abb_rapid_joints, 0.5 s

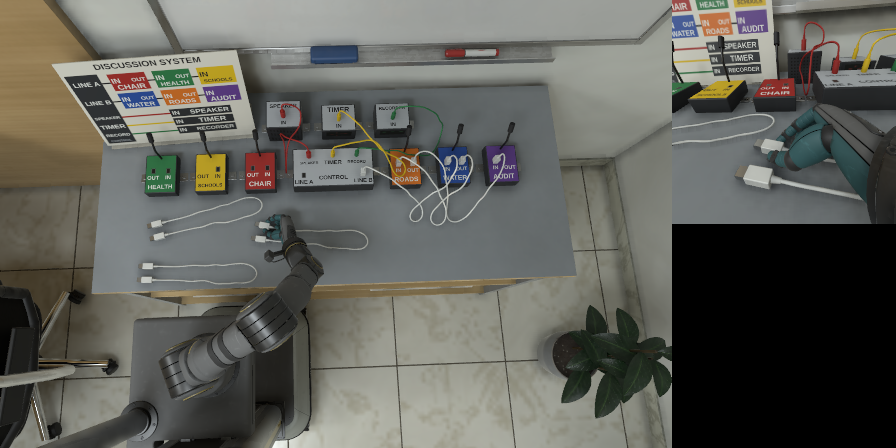R joints 68 43 19 122 83 44 -97, 414 -135 11, 22 71 -67, 95 -30 0, 6, tips 13 26 105, 13 51 106, 6 37 62. Torso joints 477. Base. Camera 113 -289 1280, 23 -2 -97, -4 -100 2
MoveAbsJ [67.9,42.7,18.9,121.8,83.3,44.3,-97.0], vmax, fine, tool0;
g_MoveTo 5.8;
Set_thumb [13.0,25.6,104.6];
Set_index [13.0,51.3,105.9];
Set_middle [5.5,36.7,62.5];
Set_torso [477.1];
Set_base [0.0,0.0,0.0];

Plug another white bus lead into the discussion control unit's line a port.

MoveAbsJ [67.9,42.8,18.9,121.8,83.3,44.3,-97.1], vmax, fine, tool0;
g_MoveTo 0.0;
Set_thumb [13.1,32.0,103.3];
Set_index [14.0,45.8,104.1];
Set_middle [5.6,36.9,56.4];
Set_base [0.0,0.1,0.0];
